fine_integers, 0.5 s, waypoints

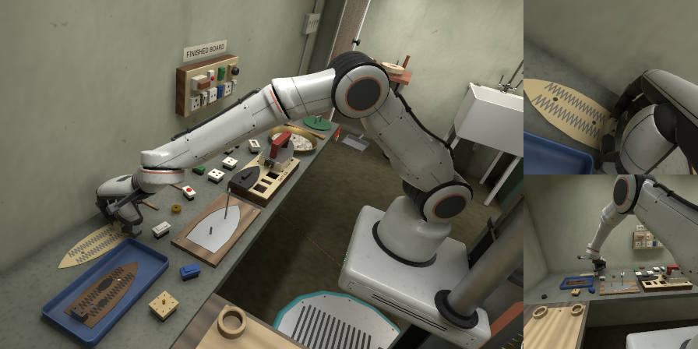R 748 308 4, 1 0 -100, 99 -14 1, 12, tips 24 42 154, 26 89 156, 9 61 100, -14 57 89, -30 56 80. Camera 256 733 642, 26 -79 -56, -89 -41 17
74774,30783,373,23699,20594,101,1210,2427,4167,15363,2563,8914,15552,903,6101,10003,-1426,5661,8919,-3002,5603,8043

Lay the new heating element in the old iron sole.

74840,30789,2629,23700,20594,109,0,2625,6141,14680,2803,7101,14747,908,6112,9271,-1407,5818,8237,-2991,5787,7490
